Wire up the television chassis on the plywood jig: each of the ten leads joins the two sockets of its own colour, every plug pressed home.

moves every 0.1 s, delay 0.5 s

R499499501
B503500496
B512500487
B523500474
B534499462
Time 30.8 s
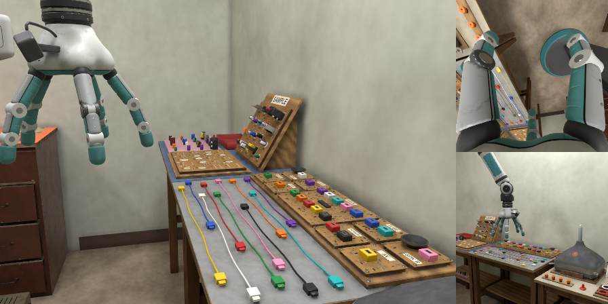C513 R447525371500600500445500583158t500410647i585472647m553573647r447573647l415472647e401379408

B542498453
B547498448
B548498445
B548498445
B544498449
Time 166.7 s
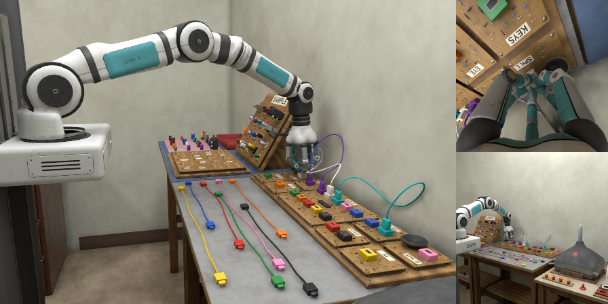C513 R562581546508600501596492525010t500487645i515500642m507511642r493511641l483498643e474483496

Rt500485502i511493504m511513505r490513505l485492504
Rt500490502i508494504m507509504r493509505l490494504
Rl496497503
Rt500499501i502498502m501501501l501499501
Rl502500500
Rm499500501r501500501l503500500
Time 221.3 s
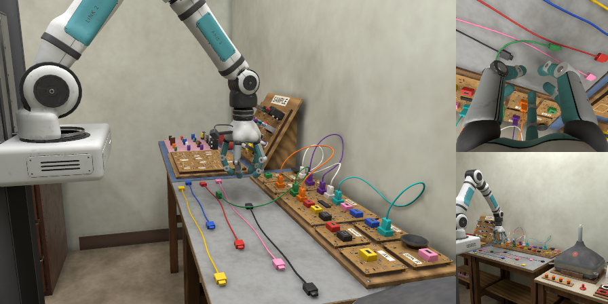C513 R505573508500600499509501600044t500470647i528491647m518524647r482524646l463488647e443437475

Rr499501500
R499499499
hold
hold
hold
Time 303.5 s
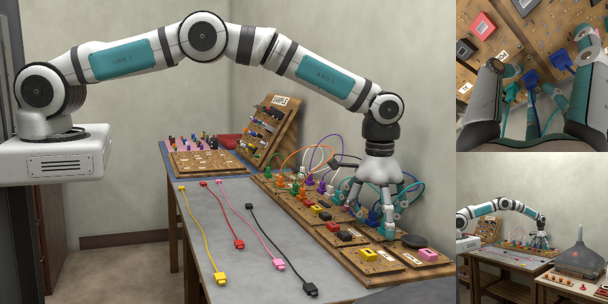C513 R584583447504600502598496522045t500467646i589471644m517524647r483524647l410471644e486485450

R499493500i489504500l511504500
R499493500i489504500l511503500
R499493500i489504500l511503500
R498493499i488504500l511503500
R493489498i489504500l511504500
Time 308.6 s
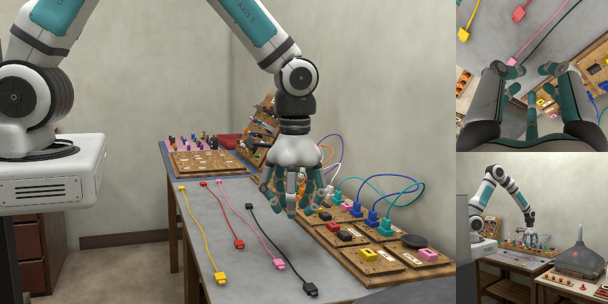C513 R529568429502600500600498497044t500470647i529490647m518524646r482525646l471491646e454435421

R479503562501526501500
R479503561501527501500
R479503561501527501500
R479503562502526500500
R479503562502525500500
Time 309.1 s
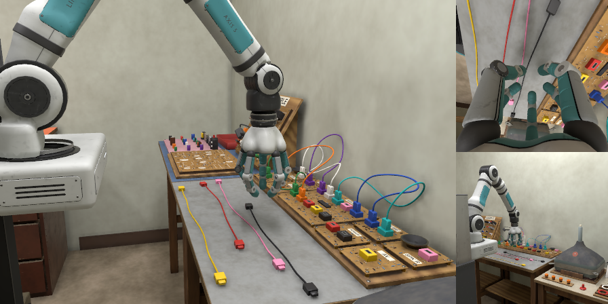C513 R518570464501600499587498451044t500470647i529490647m518524646r482525646l471491646e451436435

R479503562501524501500
R479503562501523501500
R479503561502521500500
R479503560502516500500
R480505557501511500500
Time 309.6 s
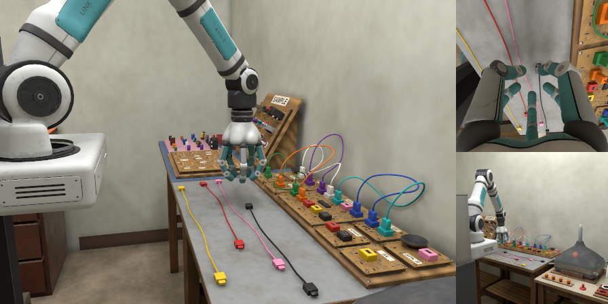C513 R506572499501600500553499415044t500470647i529490647m518524646r482525646l471491646e450441450

R485508541501506500500
R492510523
R497506509
hold
R499499498
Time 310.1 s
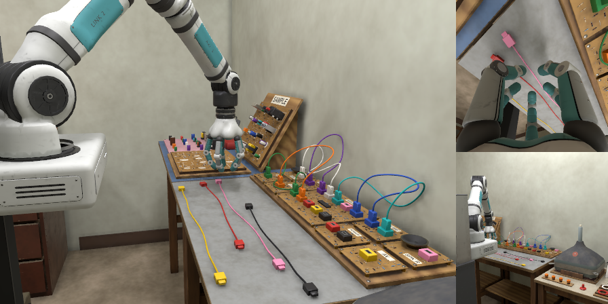C513 R495574533500600501519501402044t500470647i529490647m518524646r482525646l471491646e448452468

hold
hold
hold
hold
hold
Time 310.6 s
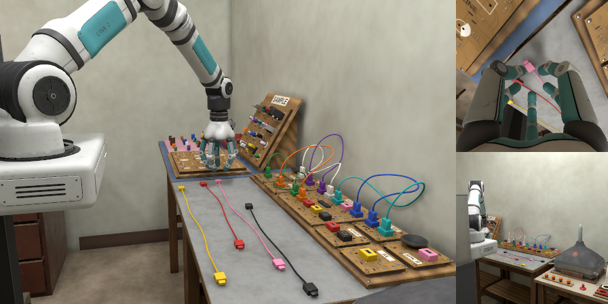C513 R492578543500600501516501401044t500470647i529490647m518524646r482525646l471491646e448456472

R500499498
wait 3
R500507499
R500515499
R500519499
R499518500
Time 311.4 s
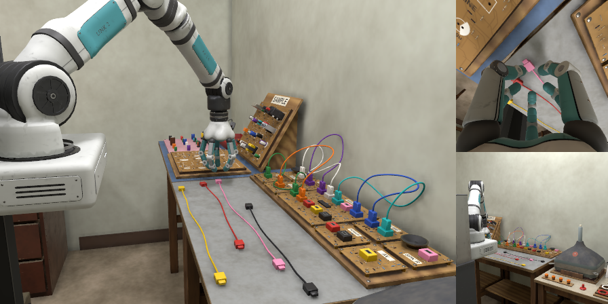C513 R493578543500600501516501401044t500470647i529490647m518524646r482525646l471491646e448456472

R499515499
R499511499
R500507499
R500504499
hold
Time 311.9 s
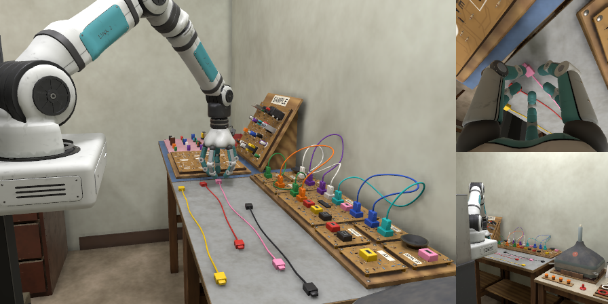C513 R493586543500600501516501401044t500470647i529490647m518524646r482525646l471491646e450460474

R499500499
Rt500499500
hold
Ri490503500l510503500
hold
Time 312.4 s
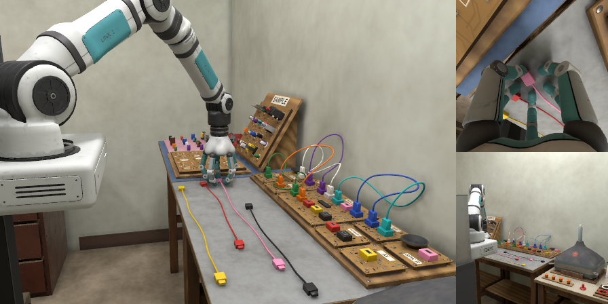C513 R493590543500600501516501401044t500470646i529490647m518524646r482525646l471491646e450462476

Ri481506490l519506490
Ri481506489l519506489
Ri482506488l518506488
Ri482505487l518504487
Rl518502487
Ri482502488l518501488
Rl517500489
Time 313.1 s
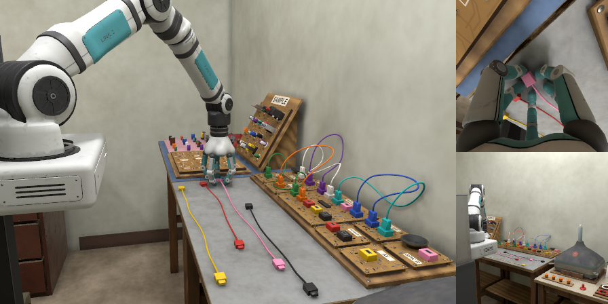C513 R493590543500600501516501401045t500470646i516495643m518524646r482525646l484495643e450462476

hold
hold
R501488490
R502480483
R502484487
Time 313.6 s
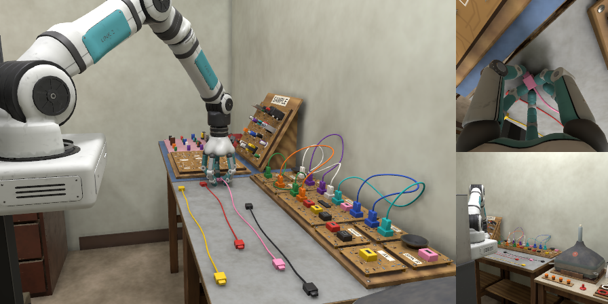C513 R493590543500600501516501401045t500469646i515499641m518524646r482525646l486499641e450462476

R500495495499499500500
hold
R499499500
hold
hold
hold
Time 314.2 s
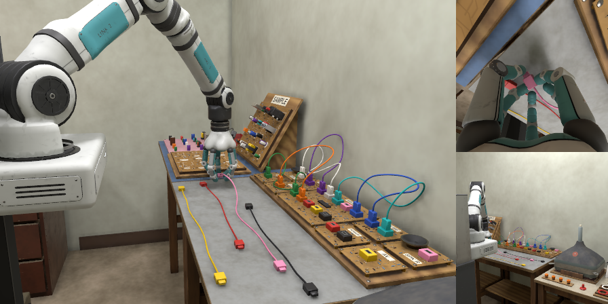C513 R493585538500600501516501401045t500469646i515499641m518524646r482525646l486499641e450457472

Rt500514502m494492501r506492501
Rt500521497m490487495r509487496
Rt500528487m488484490r512484490
Rt500534477m488484489r512484489
Rt500534472i482499490m489484488r511485488l517497490
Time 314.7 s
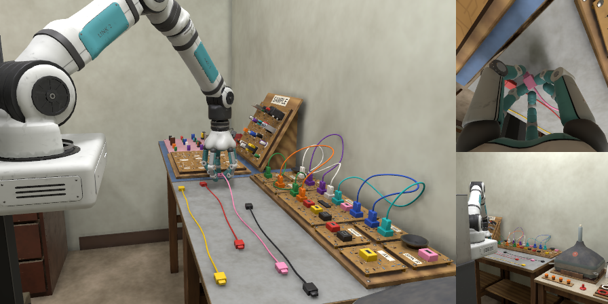C513 R493585539500600501516501401045t500469646i515499641m518524646r482525646l486499641e450457472

Rt500530471m491484487r509484487
Rt500529472i483498490m493483487r507483487
Rt500528473i483497490
hold
hold
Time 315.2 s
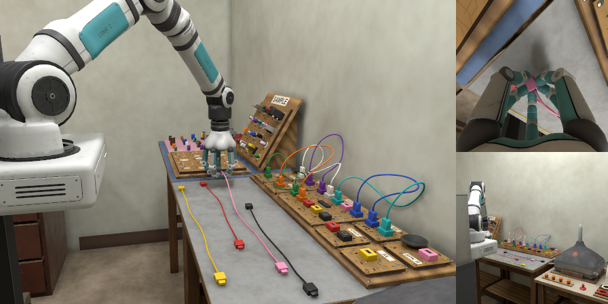C513 R493585539500600501516501401010t500491642i515501640m507513641r493513641l486501640e450457472

hold
hold
hold
hold
R499490499t500502499i492496498m497492497r503492497l507496499
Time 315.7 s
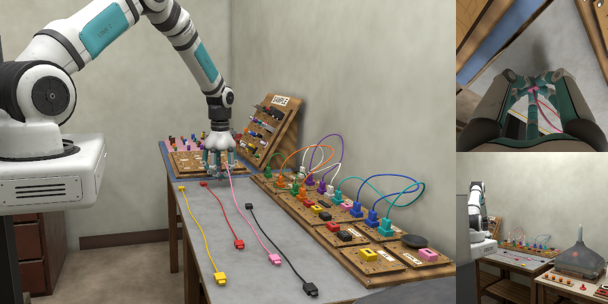C513 R493585539500600501516501401009t500492641i515501640m506513641r493513641l486501640e450457472

R501480497t500514490i476502485m487478483r513478483l524501485
R507469487500496500500t500524479i465505469m480469467r520469467l535504470
R515464474499491500500t500527476i465507468m481471468r520471468
R524473461499484499500m482473471r519474471l535506469
R531487452498478499500
R533495448497475498500i465506469
R533498447497473498500m483473471
R533499447497471498500
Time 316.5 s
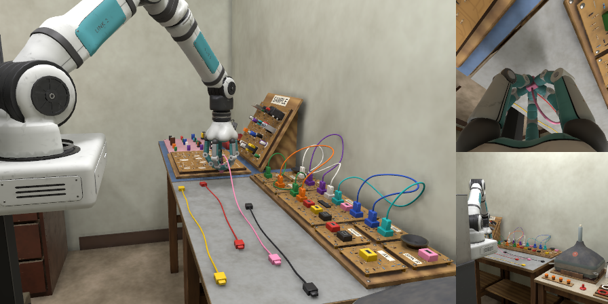C513 R497573533500600500523500403007t500490642i514500640m505510641r494510641l486499640e448450466

R533499446498470497500
R533499446498470497500
R533499447498470496500
R535499448499470496500
R537499451499470496500
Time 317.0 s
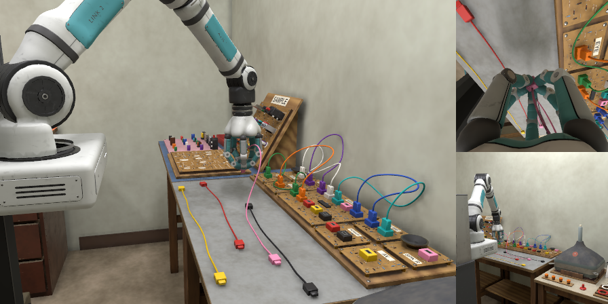C513 R516570502504600497570495428007t500490642i514500640m505511641r494510641l486499640e453444453

R544500460499470496500
R552500471499471497500t500527475m483473472r518474472
R558499486500473497500
R560500499500476497500
R557503506500482497500t500527478m481471468r519472468
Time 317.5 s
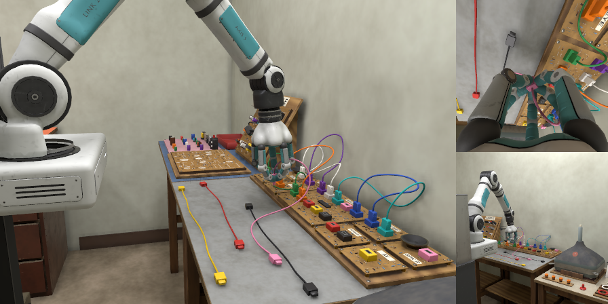C513 R534570476511599499595489472007t500490642i514500640m505511641r494510641l486499640e458442440

R551506508500488498500
R534510505501494498500
R516512502
R504507500500500499500
hold
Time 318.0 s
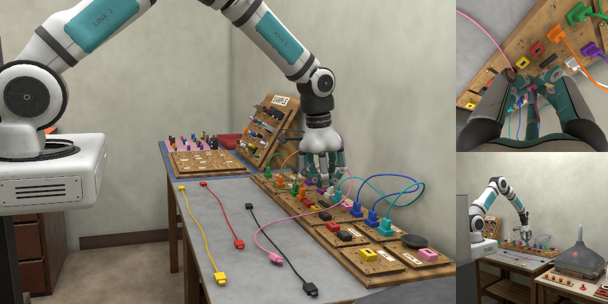C513 R568572470515599506597484520007t500490642i514500640m505510641r494510641l486499640e475455437

hold
hold
hold
Rt500527477i495500494r520472468l505500494
Ri509497500l491497500
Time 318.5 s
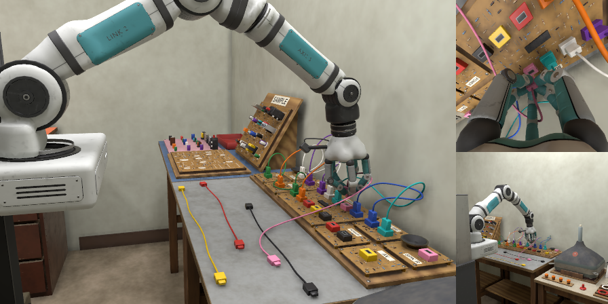C513 R575576472516599506596483523006t500490642i514500641m505510641r494510641l486499640e481464438

Ri513496503l487496503
Ri520494508l480494508
Rt500529476i520492507l480493507
Ri520492506r520474469l480492506
Ri521492504l479492504
Ri522493502m482473469l478493502
Ri522493500l478493500
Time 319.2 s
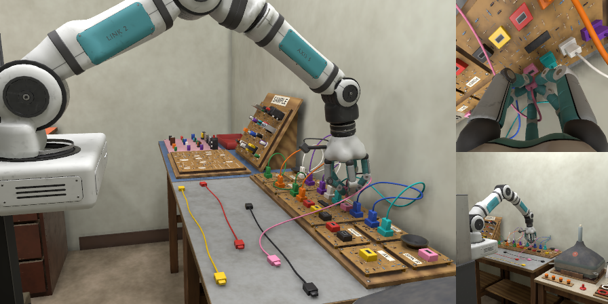C513 R575576472516599506596483523006t500488643i526496643m505509640r494508640l474495643e481463438

Ri522493499l478493499
hold
hold
hold
hold
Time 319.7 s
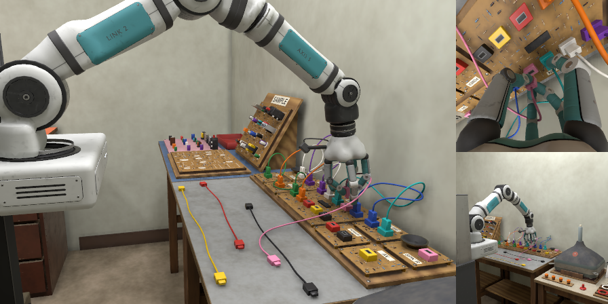C513 R575576472516599506596483523006t500488643i554486650m505509640r494508640l447485650e481463438

R502503501498500508500
R505507502496501515500
R504509501496501511500
R501506500499500504500
R499503499
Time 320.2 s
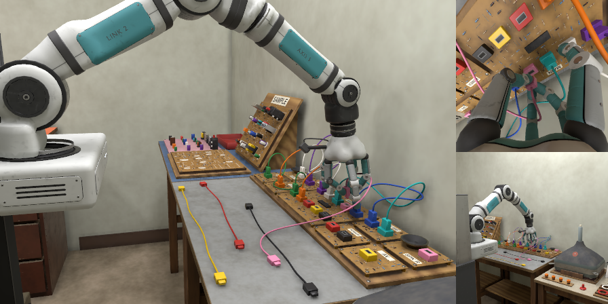C513 R575576472516599506596483523006t500488643i572480649m505509640r494508640l428480649e481463438

R499503498
R499504499
R499504499
hold
R499502499
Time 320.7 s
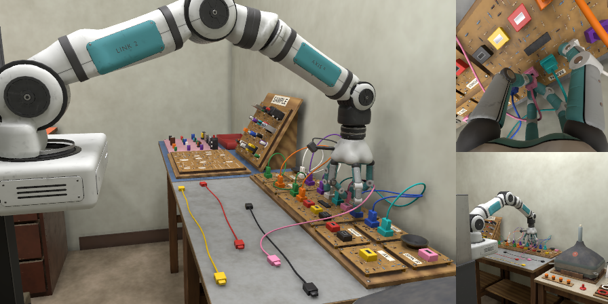C513 R576579472501600502597499523006t500488643i572480649m505509640r494508640l428479649e487475440

hold
hold
hold
hold
R499503499
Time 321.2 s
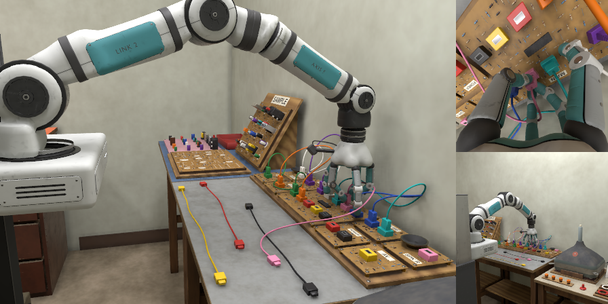C513 R576581472501600503597498523006t500488643i572480649m505509640r494508640l428479649e488476440

R499505499
R499507499
R498509499
R498511499
R498513499
R498513499
R499513499
R498514499
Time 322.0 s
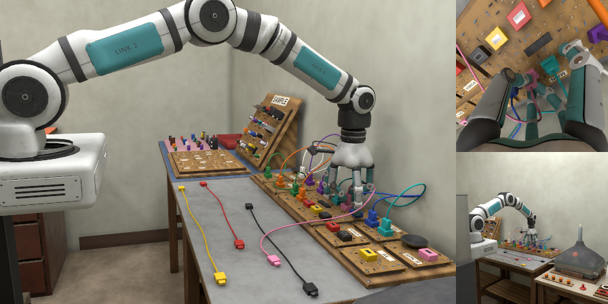C513 R577581472501600503597498523006t500488643i572480649m505509640r494508640l428479649e488477440

R498517499
R498519499
R498521499
R498523499i516494494l484494494
R498525499
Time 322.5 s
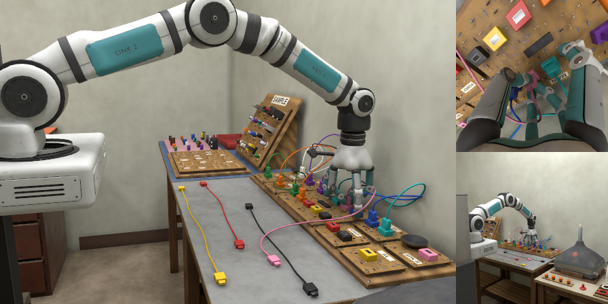C513 R577583472502600503597498523005t500487643i572480649m505508640r494508640l428479649e488478441

R498526499i516495494l484495494
R502501500500500500500i514495493l486495493
Rl490497494
hold
hold
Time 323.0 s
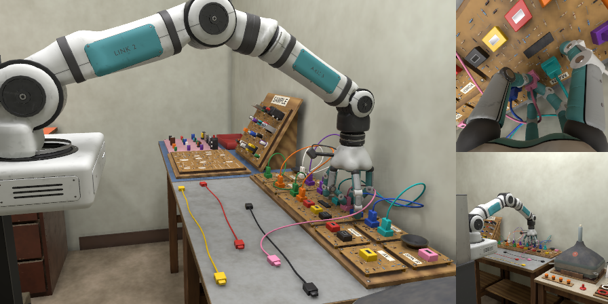C513 R577583472502600503597497523005t500487642i582476646m505508640r494508639l418476646e488478441

Ri501500499
R501503500
Rt500517488m493489494r510487487
Rt500490497m510513506r495508500l500499501
Rt500487497
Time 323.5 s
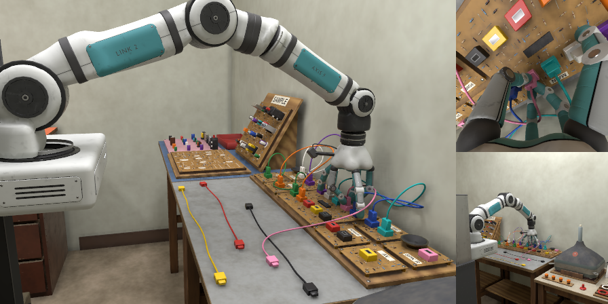C513 R577583472502600503597498523005t500487643i596472639m505507640r494507639l405471638e488477441

Rt500487496
Rt500481501i500499501m508512504r494509500
Rt500489505i500498502m504506502r491513505l500499502
Rt500494506i498498503r493510506
Rt500500505i499498502r497505505l501499502
Rr499502504
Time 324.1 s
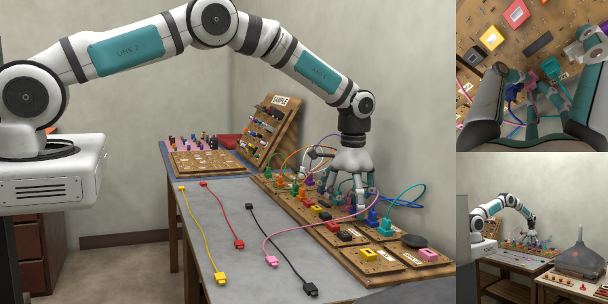C513 R577584473502600503597497523026t500475640i596472638m513518645r491513639l404471639e488478441

hold
hold
hold
R499497499t500502500i487504506m501502500r498502501l512504506
R499495499t500504500i484505505l516505505
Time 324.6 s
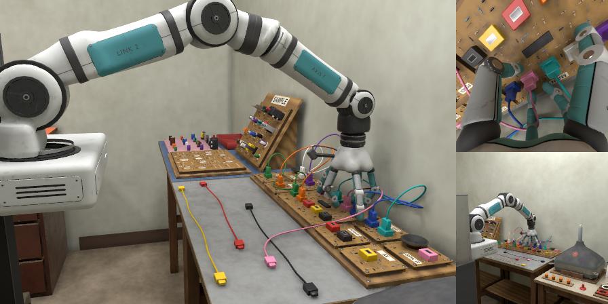C513 R577584473502600503597497523045t500465646i596469641m517523647r484523645l405469641e488477441

R500493499i483506504l517505504
R500493499i486504502l514504502
R500492499i489504501l511503500
R499492499i489503500r500501500l511503500
R499493499i489504500l511504500
R499493499i489504500l511504500
R500493499i489504500l511504500
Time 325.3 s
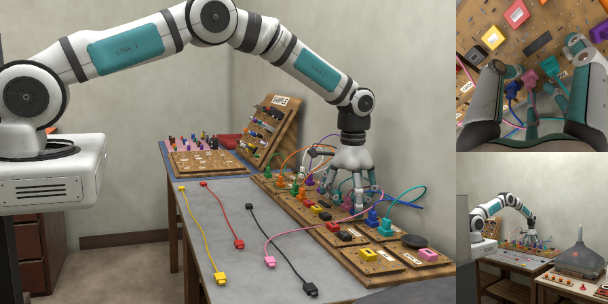C513 R577581473502600503597497523045t500469646i577475646m518525647r482524647l423475646e488476440

R498492498i489504500l511504500
R492487497i489503500l511504500
R484481495i489503500l511504500
R468479491500497500500i488503500l512503500
R454481488500494501500i489504500l511503500
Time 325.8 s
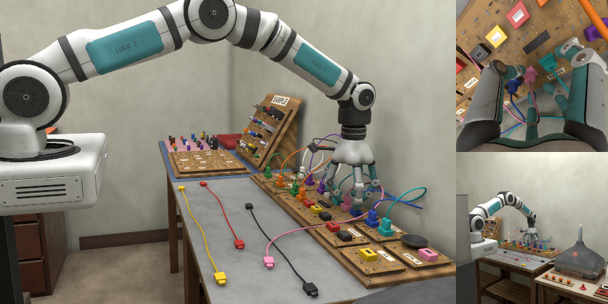C513 R577578473502600503597497523045t500469647i561480647m518525647r482525647l439480646e487475440

R446487483500484501500i489504500l511503500
R444495477499470501500i489504500l511504500
R449501470499462501500i489504500l511504500
R458504463499459501500t500503499i497501499m498496498r503496498l503501499
R466505457499459501500t500510496i490503496m492488494r508488494l510503496
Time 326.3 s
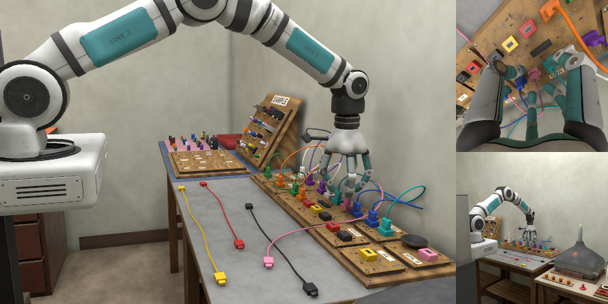C513 R567570470502600503597497526046t500469647i547485647m518525647r482525647l454485647e478458437

R472505454498459501500t500499500i498500500m501501500r499501500l502500500
R475505452498459501500i498501501l502501501
R475506450499459501500t500495502i502499502m504506503r496506503l498499502
R473507448499460500500t500498501i499501501m502503501r498503501l501501501
R472508445499462499500
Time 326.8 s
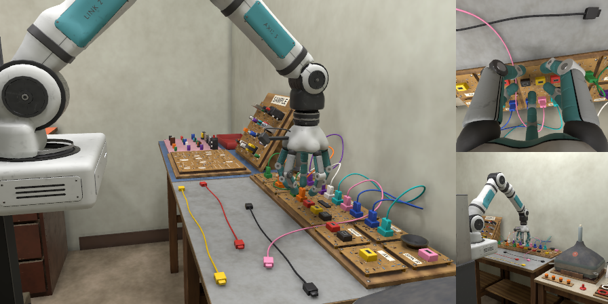C513 R540569455500600502563498577042t500471646i534489646m517523646r483523646l467489646e463442429

R476509454499473500500
R484512469499489500500i499500500l501500500
R491510484
R497504494499500500500
R499500499
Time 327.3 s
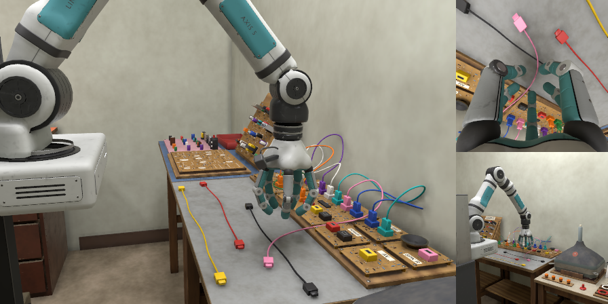C513 R524574425500600500485500599045t500469647i531490647m518525647r482524646l470490647e456436418

hold
hold
hold
hold
hold
